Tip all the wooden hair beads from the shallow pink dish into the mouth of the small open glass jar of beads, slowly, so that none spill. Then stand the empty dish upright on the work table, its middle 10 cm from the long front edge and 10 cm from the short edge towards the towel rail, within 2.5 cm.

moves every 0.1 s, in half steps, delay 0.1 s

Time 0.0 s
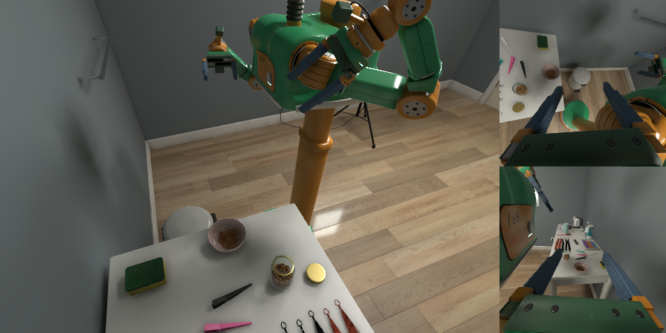C542 R476580440514507401401496486080e506609505 L522564380433572515479462590080e588564375

hold
L498500501
L498500504502502499500
L493498507503504498500
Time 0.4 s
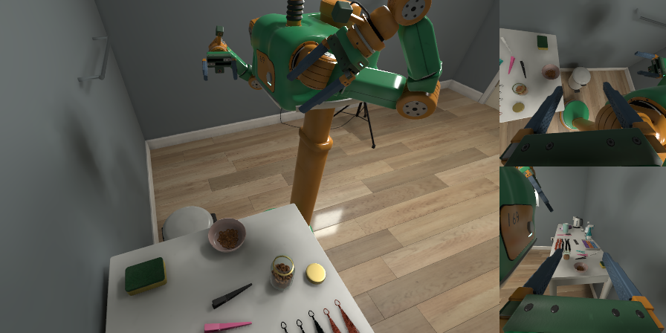C542 R476580440514507401401496486080e506609505 L522563380433573516479461590080e588564375

L489496512507506495500
L486494515511510495500
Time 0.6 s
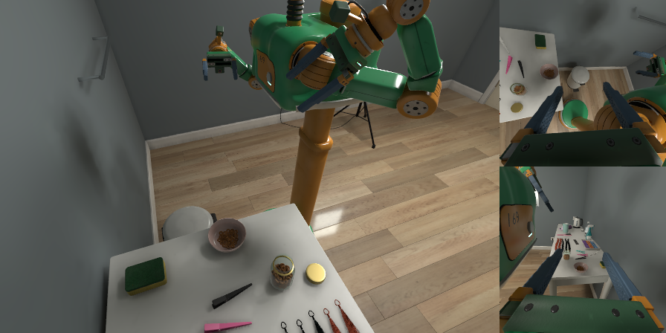C542 R476580440514507401401496486080e506609505 L521563382435573519481460589080e587562374

L482492520515512494500
L478492525519514492500e488468482
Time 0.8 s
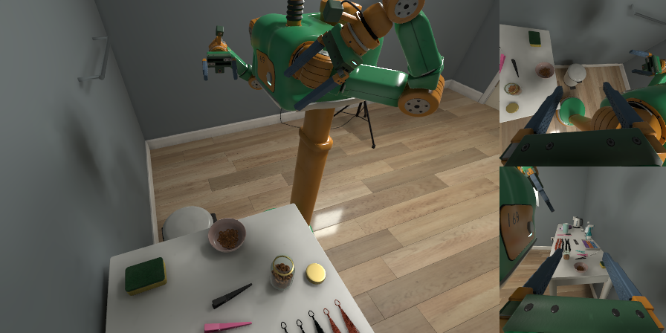C542 R476580440513507401401496486080e506609505 L519562383437574526484455588080e586560371

L473490531522516490500e484460477
L472488536526516489500e478462471
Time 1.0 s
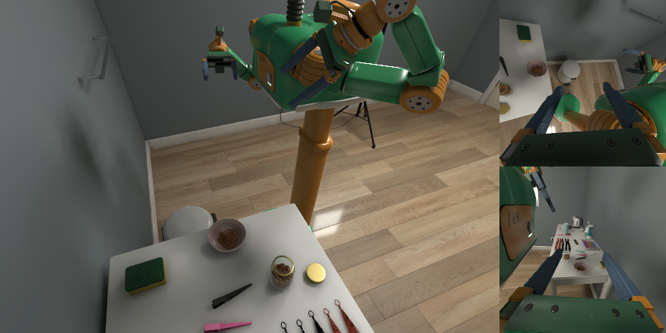C542 R476580440513507401401496486080e506609505 L517561387442574535487449585080e585555369

L468488539533516487500e473466468
L466488543540516484500e466466465
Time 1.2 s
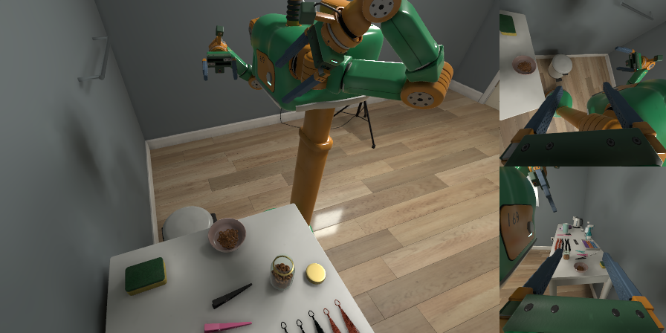C542 R476580440513507401401496486080e506609505 L514560391449572547489440580080e582552366

L463486545545514481500e457470459
L459484546550512478500e452474458
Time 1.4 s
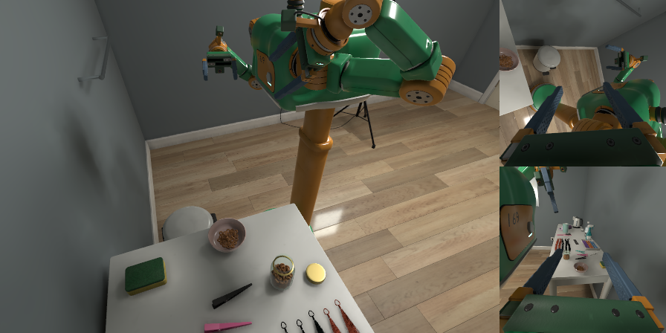C542 R476580440513507401401496486080e506609505 L510559395457567561488429570080e577548361

L456484545556508476500e448482460
L451484541561504472500e443494459
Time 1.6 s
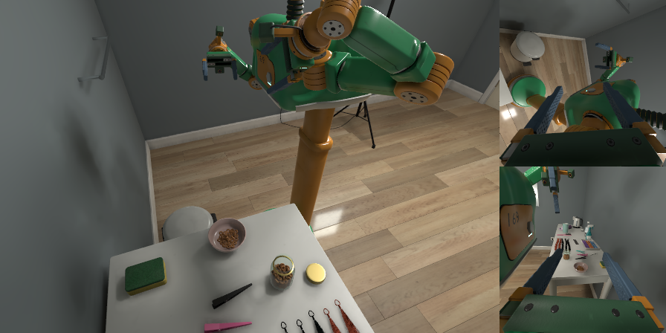C542 R476580440513507401401496486080e506609505 L505557400466557575483418555080e571546357

R499500503 L446484537565500467500e440506459
L438488530569494462500e441514463
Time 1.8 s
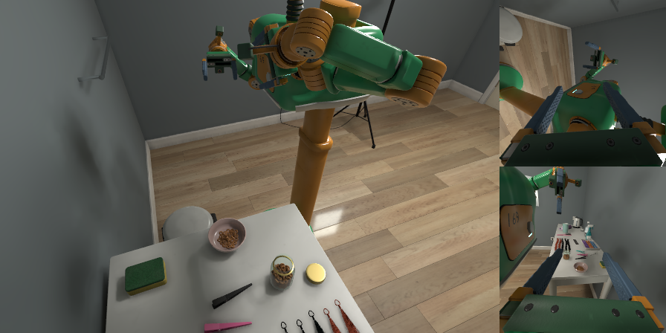C542 R476580440513508401401496486080e506609505 L500556404473542587473410535080e565547352

L433496522573488457500e444530468
L426506512574484452500e446540474
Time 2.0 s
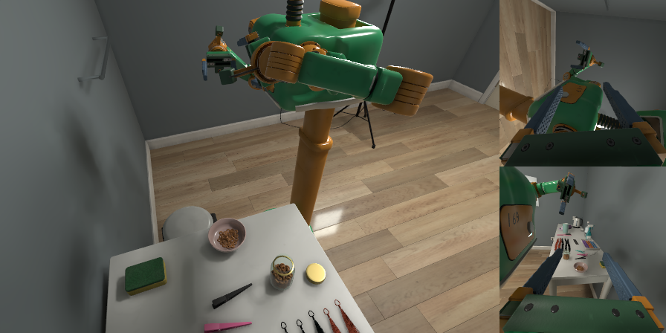C542 R476580440513508401401496486080e506609505 L493555406475522594458410510080e558550348

L420520504574478445500
L418540493573472437500
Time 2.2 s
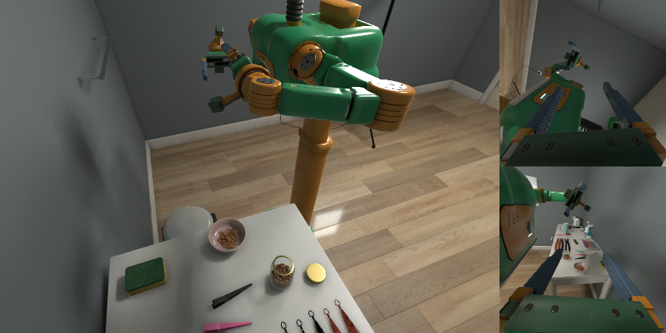C542 R475580440513508401401496486080e506609505 L485557406471501596441421483080e553556346

L420562487573470433500
L424588482569466428500e490578507
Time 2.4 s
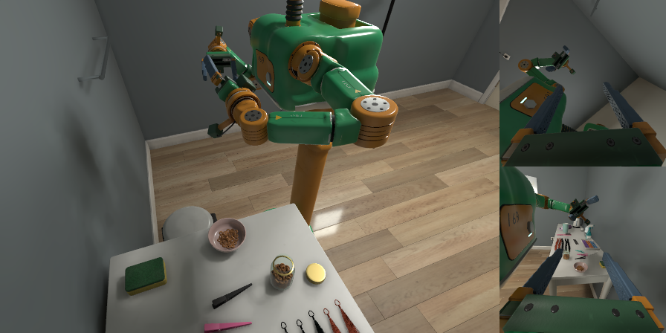C542 R475580440513508401401496486080e506609506 L476563404460483590427446458080e550563345

L433612480566464423500e505586518
L438612477569460424500e519588531
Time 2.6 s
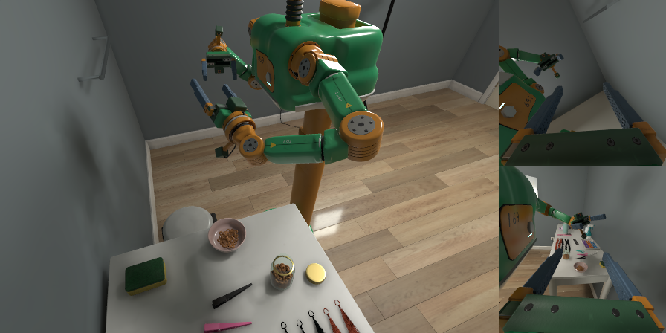C542 R476580440513508401401496486080e506609506 L468574402444475579423479439080e550573347

L440576466578458429500e530580540
L446534443588456437500e541564545
